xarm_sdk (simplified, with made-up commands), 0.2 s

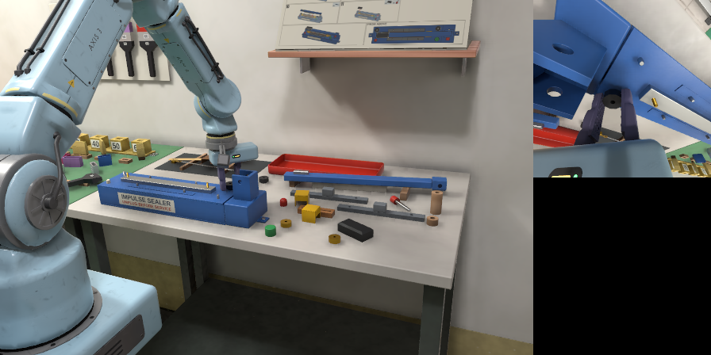R 571 -2 66, -1 -1 -100, -70 71 0, 24. Base. Camera -286 -529 454, 84 41 -35, 42 -90 -5
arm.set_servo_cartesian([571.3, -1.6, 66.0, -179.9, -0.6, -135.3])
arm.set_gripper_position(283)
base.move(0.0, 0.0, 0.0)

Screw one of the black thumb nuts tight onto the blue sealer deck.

arm.set_servo_cartesian([576.3, 2.1, 66.0, -179.8, -0.6, -163.1])
arm.set_gripper_position(193)
base.move(0.0, -0.2, 0.0)
